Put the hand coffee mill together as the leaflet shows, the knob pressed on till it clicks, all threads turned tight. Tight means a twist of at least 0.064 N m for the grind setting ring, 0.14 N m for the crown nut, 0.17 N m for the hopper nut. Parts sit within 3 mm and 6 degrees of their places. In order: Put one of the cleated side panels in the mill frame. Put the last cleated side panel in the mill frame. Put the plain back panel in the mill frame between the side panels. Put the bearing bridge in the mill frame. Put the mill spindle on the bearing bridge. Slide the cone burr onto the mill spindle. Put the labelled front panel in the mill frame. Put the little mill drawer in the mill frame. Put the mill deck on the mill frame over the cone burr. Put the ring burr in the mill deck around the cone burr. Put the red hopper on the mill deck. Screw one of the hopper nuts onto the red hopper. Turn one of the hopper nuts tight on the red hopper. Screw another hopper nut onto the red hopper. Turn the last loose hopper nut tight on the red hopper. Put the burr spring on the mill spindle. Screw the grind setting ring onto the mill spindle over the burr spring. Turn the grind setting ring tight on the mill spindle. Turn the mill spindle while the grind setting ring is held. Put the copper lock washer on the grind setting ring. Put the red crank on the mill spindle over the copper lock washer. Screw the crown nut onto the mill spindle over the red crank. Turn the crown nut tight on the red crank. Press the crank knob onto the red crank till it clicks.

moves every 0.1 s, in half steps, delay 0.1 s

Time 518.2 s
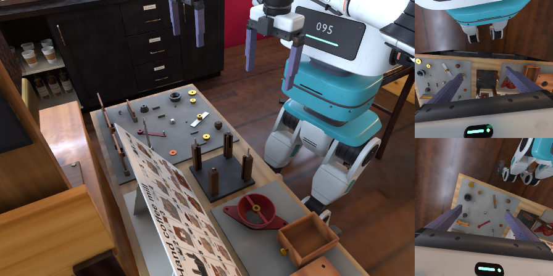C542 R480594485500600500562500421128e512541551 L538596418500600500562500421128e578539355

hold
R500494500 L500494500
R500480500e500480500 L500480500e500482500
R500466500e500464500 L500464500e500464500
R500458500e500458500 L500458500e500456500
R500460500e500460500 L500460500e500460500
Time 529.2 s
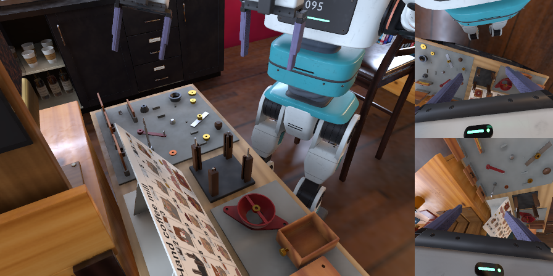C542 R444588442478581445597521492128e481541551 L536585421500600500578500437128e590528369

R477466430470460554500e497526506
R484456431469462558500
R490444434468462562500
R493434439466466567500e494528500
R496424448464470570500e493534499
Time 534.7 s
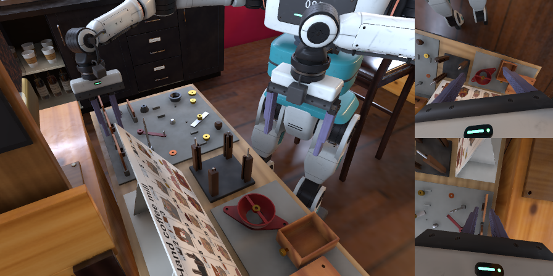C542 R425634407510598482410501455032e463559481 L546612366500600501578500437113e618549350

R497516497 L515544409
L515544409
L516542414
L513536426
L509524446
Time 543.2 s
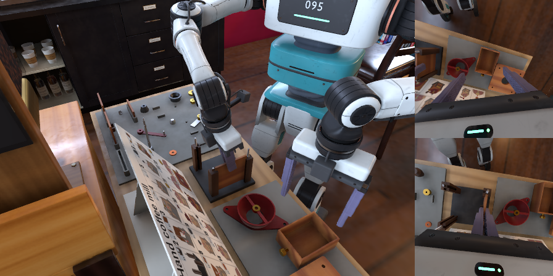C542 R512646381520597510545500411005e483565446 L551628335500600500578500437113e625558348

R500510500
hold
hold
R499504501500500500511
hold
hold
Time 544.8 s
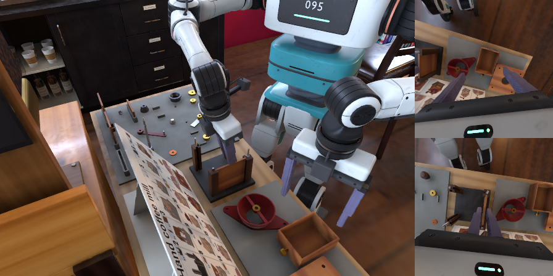C542 R510635381520598510542500409016e482561447 L551628335500600500578500437113e625558348

R442418534504526504500
R438418536503526506500
R437418534503526506500
R438418536506528505500
R437420537506528505500
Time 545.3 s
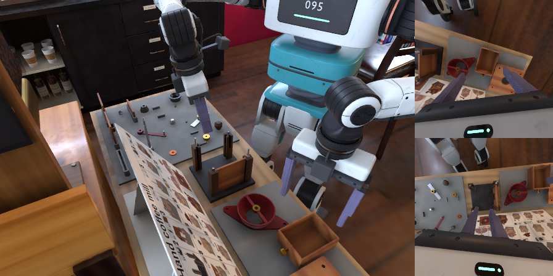C542 R493612391517598508519504402032e474548459 L551628335500600500578500437113e625558348

R434424537503528506500
R425446540503532506500
R419472545505534507500
R414500547503536508500
R414520547503536508500e481500548
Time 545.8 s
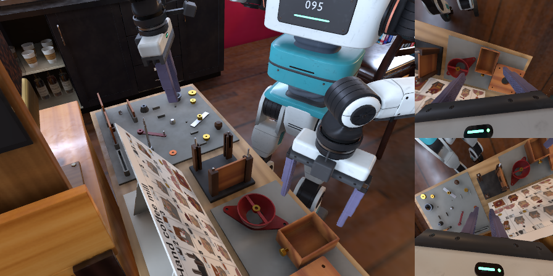C542 R473597402513599506488508401032e469540471 L551628335500600500578500437113e625558348

R416538548503536508500
R416548548502538507500
R416554548502538507500 L500500500
R416554548502536507500
R417554546500536506500
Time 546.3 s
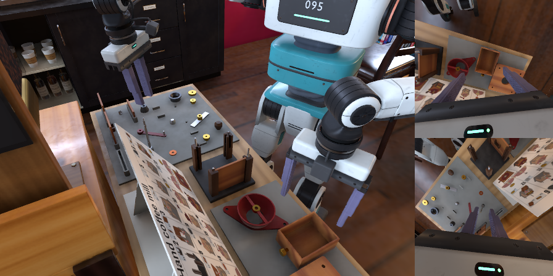C542 R449609415509600504453508412032e464544484 L551628335500600500578500437113e625558348

R416554545499536507500
R414554547500536508500
R416554548500536506500
R417554546499536507500
R419552545499536507500
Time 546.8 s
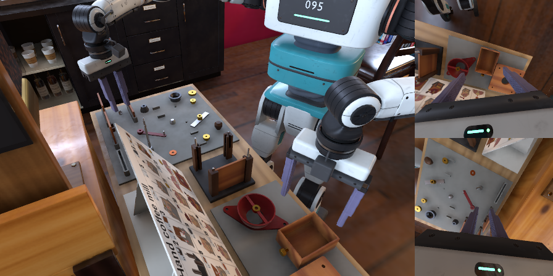C542 R426624428504600502425505434032e461552491 L551627335500600500578500437113e625558348

R423548543497534506500
R431546537497530506500
R457540523499520504500
R482530508500508503500
R494516500
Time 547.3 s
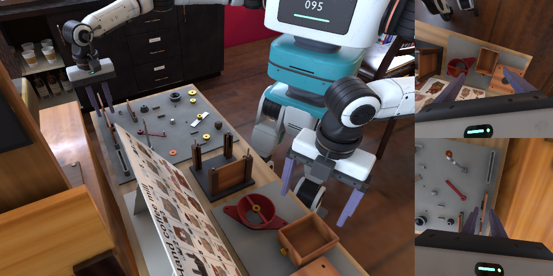C542 R409637438501600500411501455032e460559492 L551627335500600500578500437113e625558348

hold
R500500500
hold
R500502500
R501512499
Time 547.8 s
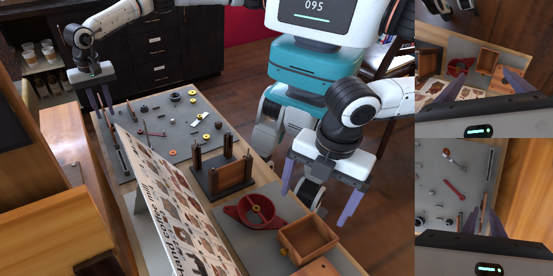C542 R409638438500600500411500455032e460560491 L551627335500600500578500437113e625558348

R503524497
R501534499
R500540500e501510493
R500532500
R500520500
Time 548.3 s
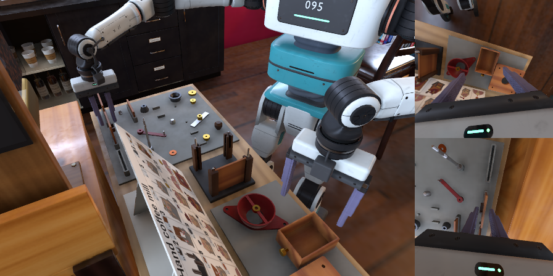C542 R409646438500600500411500455032e461562490 L551628335500600500578500437113e625558348

hold
hold
R499500499500500500468
hold
R501500499
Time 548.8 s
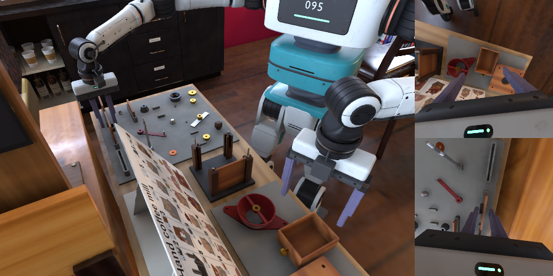C542 R409648437500600500411500455032e461563489 L551627335500600500578500437113e625558348

hold
hold
hold
hold
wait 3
R500484500
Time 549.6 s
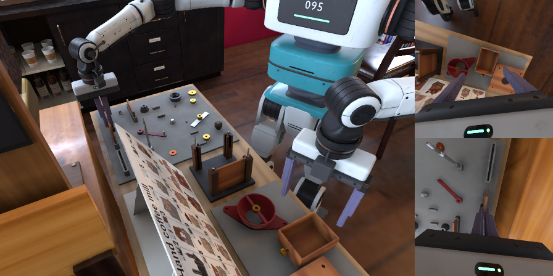C542 R409648437500600500411500455005e461563489 L551627335500600500578500437113e625558348

R500466500
R503448500500502500500
R511438497500506500500
R535432488500518500500
R560430479500530500500
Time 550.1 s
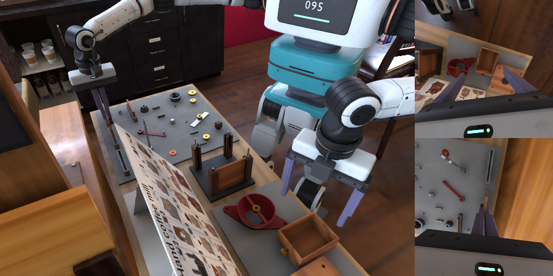C542 R410638437500600500410500457005e460558492 L551627335500600500578500437113e625558348

R571430475500534500500
R574430475501536499500
R572430474500538497500
R574432472500538497500
R575440474500536497500
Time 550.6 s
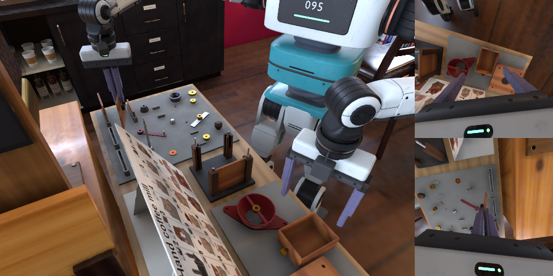C542 R428618430499600500401499488005e461548499 L551627335500600500578500437113e625558348

R574450472501536499500e508466494
R572470474501538499500e507474490
R572488474501538499500
R574500472499536499500
R574502472499536499500
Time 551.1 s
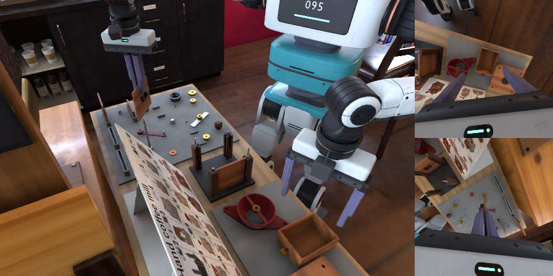C542 R449607423500600501403499523005e462542497 L551628335500600500578500437113e625558348

R572504474499538499500
R572504474500538500500
R572506474500536500500
R572506474499536499500e510484468
R574504475500538497500e511482467
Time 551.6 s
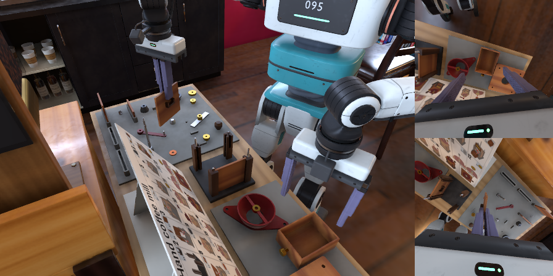C542 R469608416499600500417499556005e464539491 L551627335500600500578500437113e625558348

R572504474501538499500e512484463
R574504472500536500500
R572504474499536499500
R565504476499534499500
R557506479500530500500
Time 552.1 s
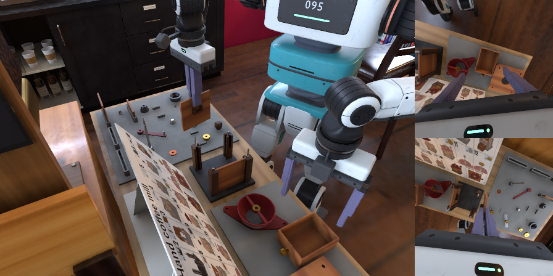C542 R490610409500600500442500581005e467535480 L551628335500600500578500437113e625558348

R539512487500520500500
R521518492499510499500
R508514497
hold
hold
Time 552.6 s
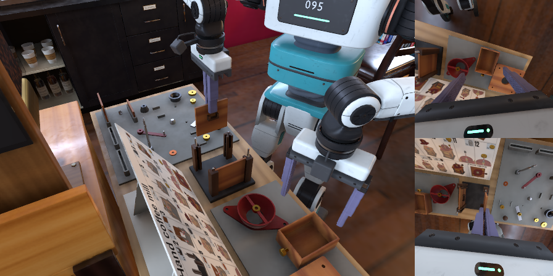C542 R499613405500600500456500590005e470534474 L551627335500600500578500437113e625558348

R500514500
R499530501
R499540501
R500540500
R500530500
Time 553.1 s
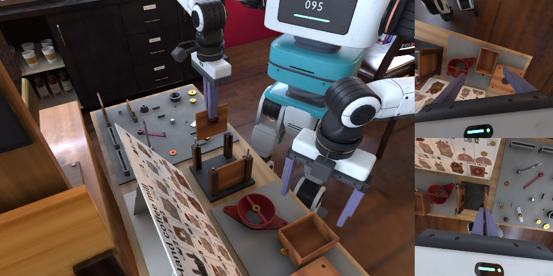C542 R499618406500600500455500589005e469537473 L551627335500600500578500437113e625558348

R501516501
R500506500
hold
hold
R500500500
R500502500
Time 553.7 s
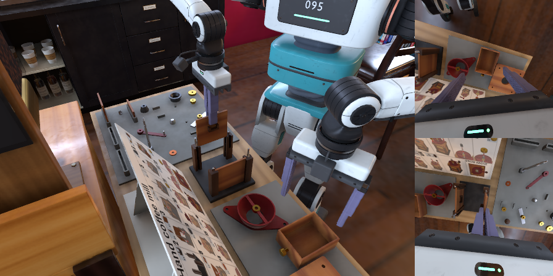C542 R499623406500600500455500589005e469539473 L551627335500600500578500437113e625558348

R500516500
R500532500
R500544500e502514486
R500552500501500501500
R500554500
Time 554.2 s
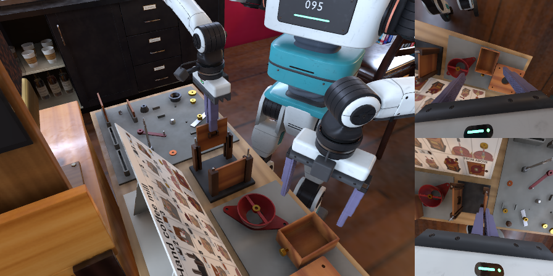C542 R499631405500600500455500589005e469541471 L551627335500600500578500437113e625558348

R499554501
R499554501
R500550500
R500536500
R500522500
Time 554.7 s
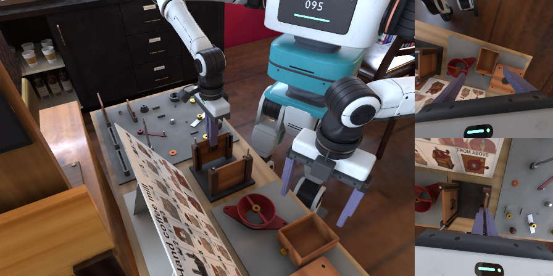C542 R499645406500600500455500590005e468549468 L551627335500600500578500437113e625558348

R500510500
R500504500
hold
hold
R499502501500500500511
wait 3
R500502500
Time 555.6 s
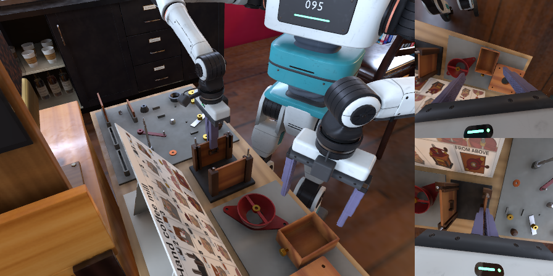C542 R499647406500600500455500589008e468550467 L551627335500600500578500437113e625558348

hold
R500490500
R500476500
R497460503500498500500
R492446506500496500500
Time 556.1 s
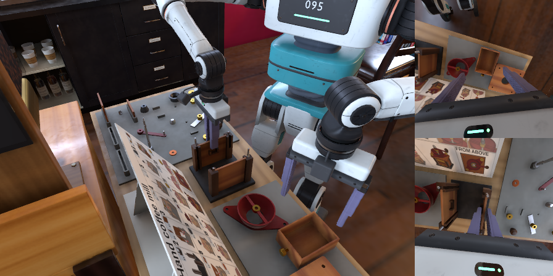C542 R499645406500600500455500589016e468549468 L551627335500600500578500437113e625558348

R471452517503488500516
R442476534504476501500e485484546
R423496546504466501500
R415500552504464501500
R413498554506464500500
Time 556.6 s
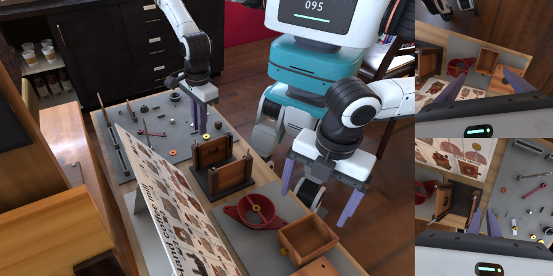C542 R487636412499600502440498580026e465545479 L551628335500600500578500437113e625558348

R415498552507464501500
R415498552506464503500
R415498552506462503500
R413498551507462501500e496500543
R413498551508464500500
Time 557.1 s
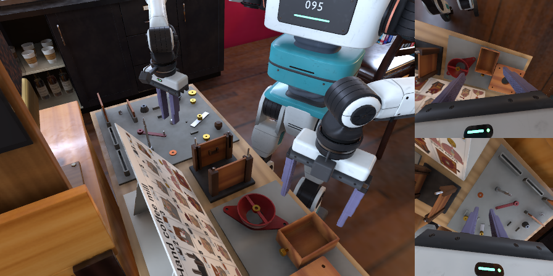C542 R463635427497600506417494555032e461547495 L551627335500600500578500437113e625558348

R413498551506464500500
R415500552506462500500
R416498554507462498500
R416498551508464500500
R415498549508464500500
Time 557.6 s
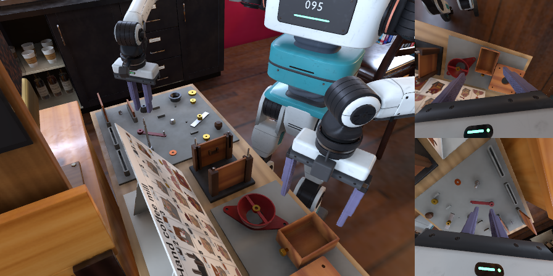C542 R439635442495599511403493522032e461550505 L551627335500600500578500437113e625558348

R413498551507464498500
R415498552507464498500e500502506
R415498552507462498500e500502500
R415496549507462498500e498504490
R415498552510464498500
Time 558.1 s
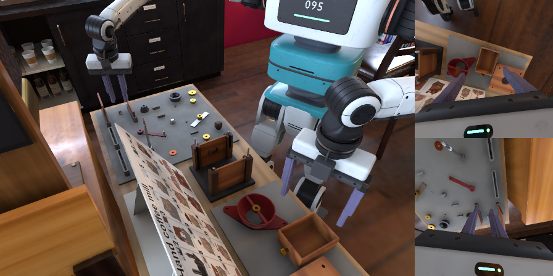C542 R416634456493599515401495487032e461551507 L551627335500600500578500437113e625558348

R417498549508466500500
R426498543507468498500
R444504532504474498500
R468516517503486500500
R486518506501494501500
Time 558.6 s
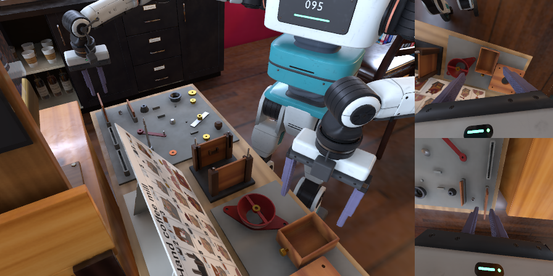C542 R395634468491598519409500458032e460555501 L551627335500600500578500437113e625558348

R496510502501498501500
hold
hold
R500514497
R501528496
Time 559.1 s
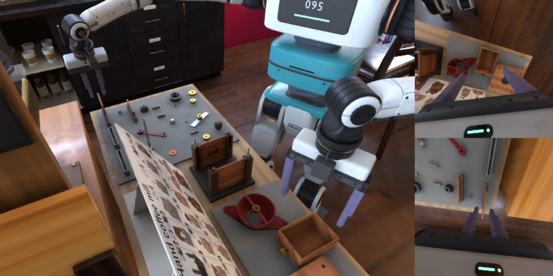C542 R393637469490598520410500456032e460556499 L551627335500600500578500437113e625558348

R501540496500498500500
R500546497
R500538500
R500522500
R500510500
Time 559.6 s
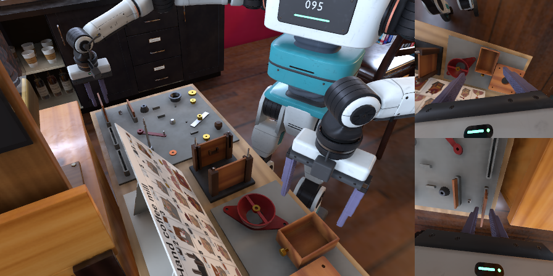C542 R393647469490597520411500455032e460561497 L551627335500600500578500437113e625558348

hold
hold
R500500500500500500468
hold
hold
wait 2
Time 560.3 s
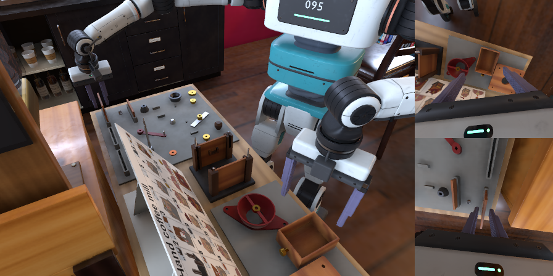C542 R393648469490598520411500455021e460562497 L551627335500600500578500437113e625558348

hold
hold
hold
R500482500
R501462499
R504446496
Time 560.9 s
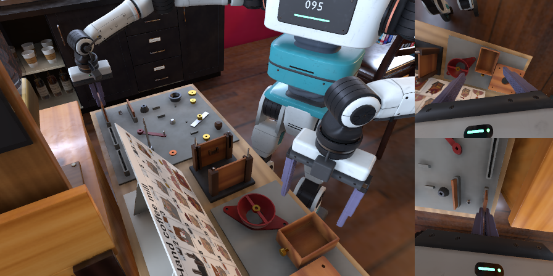C542 R394647469490598520411500455005e460561497 L551628335500600500578500437113e625558348

R514438488
R538436470
R560440452
R571442443e504458504
R574442440
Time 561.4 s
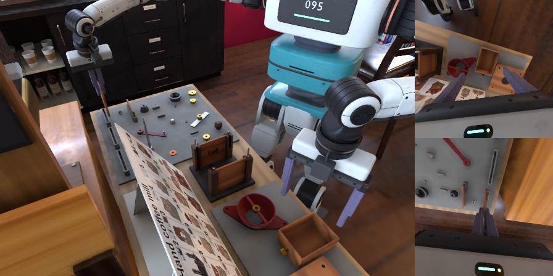C542 R401630462489598519411499455005e460552502 L551627335500600500578500437113e625558348

R574442440
R574442440
R574442440
R572442438
R572442438
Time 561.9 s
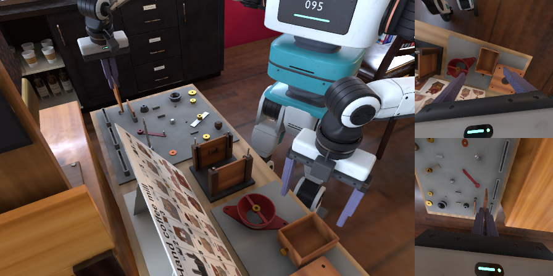C542 R422614446489597520411499455005e462543500 L551627335500600500578500437113e625558348

R572442438
R572442441e516464458
R572442441
R572442441
R571442440
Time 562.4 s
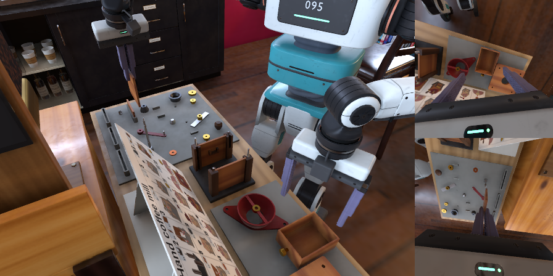C542 R442598429490597520411500455005e466534489 L551628335500600500578500437113e625558348

R571442440
R572444438
R575448438e541466440
R576458437e551460438
R579484434e548474438
